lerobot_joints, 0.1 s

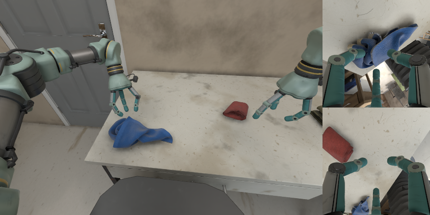R joints 113 56 -102 94 -117 118 9, 496 -360 934, 0 0 -100, -98 20 0, 81, tips 0 -30 146, 31 18 146, -70 40 147. L joints 101 32 -106 68 -90 118 -94, 513 194 875, -42 -27 -87, 9 -96 25, 55, tips 0 35 147, 31 -18 147, -31 -18 147. Torso joints 229. Base. Head 6 42. Camera 110 8 1271, 74 8 -67, 10 -99 0
{"right_j1.pos": 112.9, "right_j2.pos": 55.8, "right_j3.pos": -102.3, "right_j4.pos": 93.6, "right_j5.pos": -116.8, "right_j6.pos": 118.1, "right_j7.pos": 9.0, "right_grip.pos": 57, "right_thumb_x.pos": 0.0, "right_thumb_y.pos": -30.4, "right_thumb_z.pos": 146.2, "right_index_x.pos": 30.6, "right_index_y.pos": 17.5, "right_index_z.pos": 146.1, "right_middle_x.pos": -69.5, "right_middle_y.pos": 39.8, "right_middle_z.pos": 146.5, "left_j1.pos": 100.8, "left_j2.pos": 32.2, "left_j3.pos": -106.3, "left_j4.pos": 67.9, "left_j5.pos": -90.2, "left_j6.pos": 118.1, "left_j7.pos": -94.2, "left_grip.pos": 38, "left_thumb_x.pos": 0.0, "left_thumb_y.pos": 35.2, "left_thumb_z.pos": 146.5, "left_index_x.pos": 30.6, "left_index_y.pos": -17.8, "left_index_z.pos": 146.6, "left_middle_x.pos": -30.7, "left_middle_y.pos": -17.5, "left_middle_z.pos": 146.9, "t1.pos": 228.8, "forward.pos": 0.0, "left.pos": 0.0, "turn_left.pos": 0.0, "pan.pos": 6.0, "tilt.pos": 42.0}

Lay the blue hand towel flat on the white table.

{"right_j1.pos": 112.9, "right_j2.pos": 55.8, "right_j3.pos": -102.3, "right_j4.pos": 93.6, "right_j5.pos": -116.8, "right_j6.pos": 118.1, "right_j7.pos": 9.0, "right_grip.pos": 57, "right_thumb_x.pos": 0.0, "right_thumb_y.pos": -30.5, "right_thumb_z.pos": 146.2, "right_index_x.pos": 30.7, "right_index_y.pos": 17.5, "right_index_z.pos": 146.1, "right_middle_x.pos": -69.8, "right_middle_y.pos": 39.8, "right_middle_z.pos": 146.5, "left_j1.pos": 98.9, "left_j2.pos": 32.9, "left_j3.pos": -105.4, "left_j4.pos": 70.4, "left_j5.pos": -90.1, "left_j6.pos": 115.3, "left_j7.pos": -91.3, "left_grip.pos": 38, "left_thumb_x.pos": 0.0, "left_thumb_y.pos": 35.3, "left_thumb_z.pos": 146.9, "left_index_x.pos": 30.7, "left_index_y.pos": -17.4, "left_index_z.pos": 146.7, "left_middle_x.pos": -30.3, "left_middle_y.pos": -17.8, "left_middle_z.pos": 146.9, "t1.pos": 228.8, "forward.pos": 0.2, "left.pos": 0.2, "turn_left.pos": 0.0, "pan.pos": 6.0, "tilt.pos": 42.0}
